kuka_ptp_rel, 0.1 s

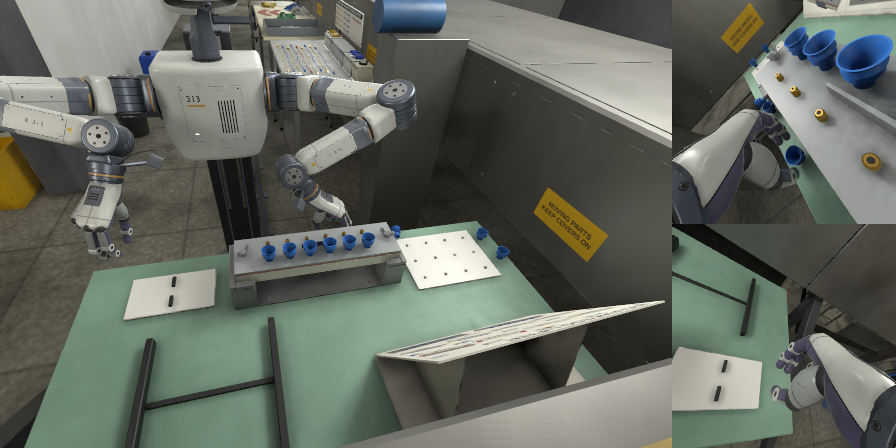R joints 114 52 -111 129 64 -85 101, 486 -208 165, -1 1 -100, 92 -38 -1, 26, tips 15 27 125, 24 67 125, 6 68 125, -10 40 66, -21 39 60. L joints 102 47 -121 128 71 -103 161, 414 276 54, 0 0 -100, -16 -99 0, 43, tips 14 -18 125, 24 -76 125, 7 -76 126, -10 -41 66, -21 -39 60. Torso joints 631. Base. Camera 1085 97 690, -73 21 -65, 24 97 5

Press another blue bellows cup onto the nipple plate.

R: GRIP(26.4)
L: PTP_REL {A1 -0.72, A2 -0.23, A3 -0.22, A4 -0.32, A5 -0.64, A6 0.33, A7 0.28}
L: GRIP(43.4)
